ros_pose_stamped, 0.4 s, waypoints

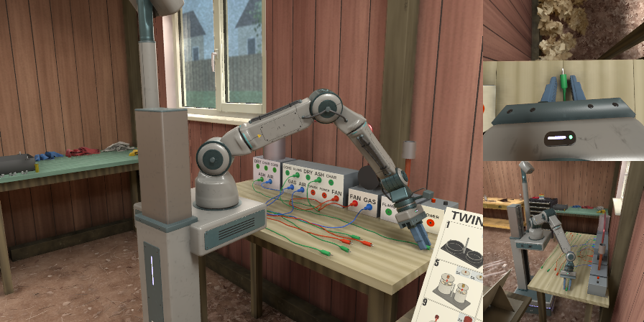R 459 -541 15, -3 -51 -86, -100 5 1, 26. Base. Camera -765 -890 522, 71 67 -19, 68 -73 -2
pose: {position: {x: 0.4585, y: -0.5414, z: 0.0155}, orientation: {x: 0.666, y: -0.698, z: 0.178, w: 0.194}}
gripper: {position: 0.0260}
base: {forward: 0.0000, left: 0.0000, turn_left: 0.000}

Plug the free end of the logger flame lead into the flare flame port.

pose: {position: {x: 0.4585, y: -0.5415, z: 0.0094}, orientation: {x: 0.667, y: -0.698, z: 0.176, w: 0.191}}
gripper: {position: 0.0000}
base: {forward: -0.0001, left: 0.0000, turn_left: 0.000}
